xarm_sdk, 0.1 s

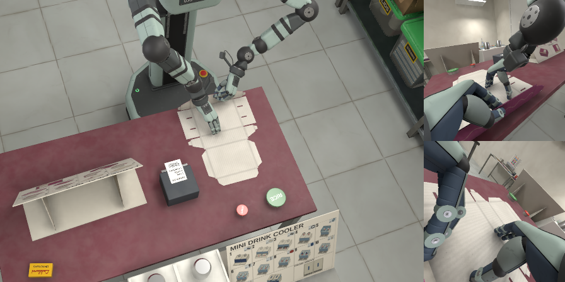R 472 -36 13, 1 12 -99, 97 26 4, 81, tips 13 -8 103, 18 89 104, 3 90 106, -11 90 102. L 388 12 49, -4 -67 -74, -98 18 -11, 0, tips 13 -30 102, 16 -39 104, 4 -41 103, -11 -41 103. Base. Camera 1336 -567 1876, -37 24 -90, 35 93 11
right.set_servo_cartesian([471.9, -35.5, 12.7, 177.8, -6.5, 105.1])
right.set_gripper_position(850)
right.move_thumb(13.0, -7.6, 103.0)
right.move_index(17.7, 89.0, 104.3)
right.move_middle(3.1, 90.3, 105.7)
right.move_ring(-10.5, 89.9, 102.2)
left.set_servo_cartesian([388.2, 12.4, 48.7, -171.6, -41.7, -106.0])
left.set_gripper_position(0)
left.move_thumb(13.2, -29.6, 102.5)
left.move_index(16.4, -38.9, 104.2)
left.move_middle(3.5, -40.8, 102.8)
left.move_ring(-10.6, -40.5, 102.7)
base.move(0.0, 0.0, 0.0)

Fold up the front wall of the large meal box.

right.set_servo_cartesian([471.3, -37.1, 5.8, 179.1, -6.7, 105.0])
right.move_thumb(13.1, -5.8, 103.3)
right.move_middle(2.4, 89.1, 106.1)
left.set_servo_cartesian([389.1, 12.3, 48.3, -171.7, -41.9, -106.0])
left.move_thumb(17.0, -59.5, 86.4)
left.move_index(15.1, -18.9, 92.2)
left.move_middle(4.6, -34.4, 99.4)
left.move_ring(-10.0, -35.3, 100.7)
base.move(0.1, 0.1, 0.0)
